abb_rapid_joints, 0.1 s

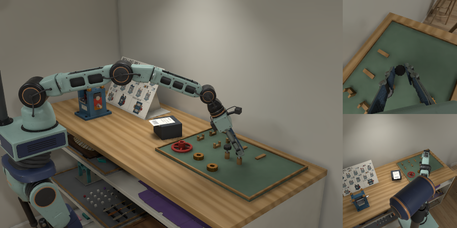R joints 38 72 -4 38 2 40 4, 666 -536 77, 36 -34 -87, -69 -72 0, 33. Torso joints 420. Base. Camera -519 -1542 830, 59 72 -36, 77 -63 -1
MoveAbsJ [38.0,72.4,-4.5,38.3,2.5,39.8,4.2], vmax, fine, tool0;
g_MoveTo 32.5;
Set_torso [420.0];
Set_base [0.0,0.0,0.0];

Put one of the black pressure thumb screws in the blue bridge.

MoveAbsJ [38.3,69.6,-4.3,40.5,2.5,40.3,3.7], vmax, fine, tool0;
g_MoveTo 23.4;
Set_base [0.0,-0.2,0.0];
